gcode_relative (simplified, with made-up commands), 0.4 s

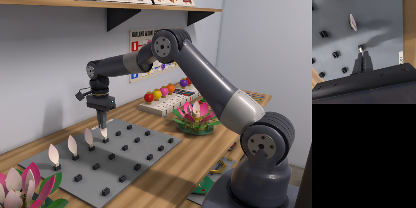R 667 -14 81, -6 1 -100, 100 3 -6, 3. Base. Camera -26 664 525, 51 -79 -34, -83 -56 4

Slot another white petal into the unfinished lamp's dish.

G91 G1 X0.5 Y-1.2 Z18.4 A0.0 B0.0 C0.0 S0.1
